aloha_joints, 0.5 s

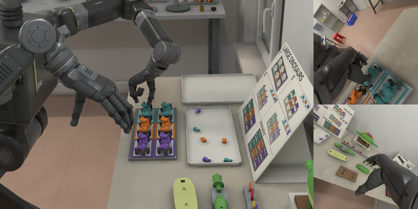R joints 93 89 -47 120 -88 94 -149, 357 -398 333, 0 0 -100, 100 0 0, 96, tips 15 -12 123, 21 106 124, 4 106 125, -13 107 122, -28 104 102. L joints 101 44 -113 106 116 -98 -140, 338 237 64, -1 -4 -100, 95 -30 0, 20, tips 15 -23 125, 15 -71 126, 6 -44 74, -10 -40 66, -21 -39 60. Torso joints 259. Base. Camera 599 -1266 827, -12 88 -46, 99 12 -4
[1.757, 0.776, -1.971, 1.850, 2.016, -1.707, -2.445, 0.21, 0.015, -0.023, 0.125, 0.015, -0.071, 0.126, 0.006, -0.044, 0.074, -0.010, -0.040, 0.066, -0.021, -0.039, 0.060, 1.623, 1.554, -0.829, 2.097, -1.538, 1.644, -2.601, 1.00, 0.015, -0.012, 0.123, 0.021, 0.106, 0.124, 0.004, 0.106, 0.125, -0.013, 0.107, 0.122, -0.028, 0.104, 0.102, 0.259, 0.000, 0.000, 0.000]

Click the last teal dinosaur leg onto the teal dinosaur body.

[1.747, 0.807, -1.973, 1.897, 1.999, -1.695, -2.427, 0.20, 0.015, -0.023, 0.125, 0.014, -0.071, 0.126, 0.006, -0.044, 0.074, -0.010, -0.040, 0.066, -0.022, -0.039, 0.059, 1.623, 1.553, -0.829, 2.096, -1.538, 1.645, -2.600, 1.00, 0.015, -0.012, 0.123, 0.021, 0.106, 0.124, 0.004, 0.106, 0.125, -0.013, 0.107, 0.122, -0.028, 0.104, 0.102, 0.259, 0.000, 0.000, 0.000]
